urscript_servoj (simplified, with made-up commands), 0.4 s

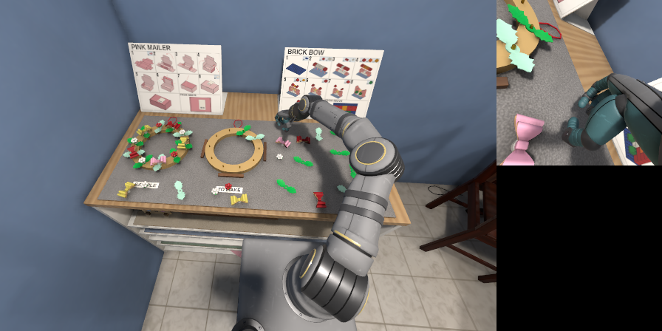R joints 32 64 55 68 -38 36 -20, 654 52 899, 0 0 -100, 83 55 0, 10, tips 15 23 91, 15 55 91, 5 37 62. Torso joints 540. Base. Camera 13 163 1502, 58 3 -81, 6 -100 0
servoj([0.5521, 1.1114, 0.9648, 1.1815, -0.6648, 0.6347, -0.3500])
rq_move(224)
set_thumb([0.015, 0.023, 0.091])
set_index([0.015, 0.055, 0.091])
set_middle([0.005, 0.037, 0.062])
set_torso([0.540])
set_base([0.000, 0.000, 0.0000])

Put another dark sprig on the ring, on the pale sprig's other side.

servoj([0.6769, 1.0121, 0.7758, 1.2055, -0.6986, 0.5409, 0.0056])
rq_move(223)
set_index([0.015, 0.054, 0.091])
